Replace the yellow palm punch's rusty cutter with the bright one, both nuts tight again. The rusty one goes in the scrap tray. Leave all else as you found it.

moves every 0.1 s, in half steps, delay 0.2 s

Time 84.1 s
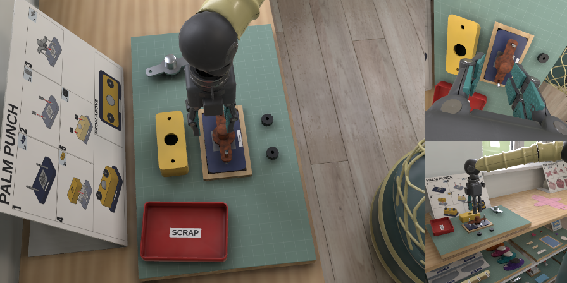C563 R495705365499600500599501512049e564625461

Re500502502
R502500498
hold
R500504500500500500488
R502520500
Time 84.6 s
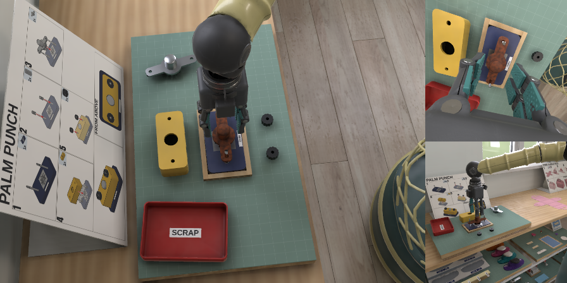C563 R498707365500600500599500512049e564625463

R502536498
R502542498
R500536500e492518500
R500518500e493514503
hold
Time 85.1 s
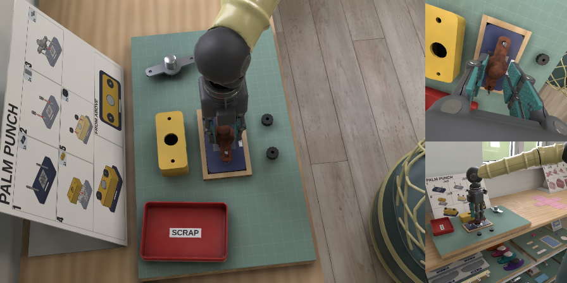C563 R499715365500600500599500512037e563627463

R502500500
hold
R500500500
hold
R500498498500500500479
hold
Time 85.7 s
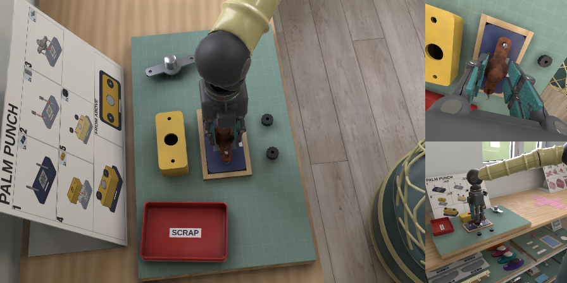C563 R499717365500600500599500512037e563629463

R500500500
hold
hold
hold
R500494500
R500484500
